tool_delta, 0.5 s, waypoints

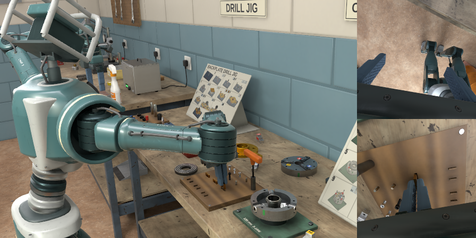R 100 580 1120, 9 100 4, -91 10 -40, 5. L -351 316 1492, 0 100 0, 56 0 -83, 110. Base. Camera 628, -2 31 95, 100 7 0

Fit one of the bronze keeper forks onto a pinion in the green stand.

R584493438495500500495 L500500500 B500500500
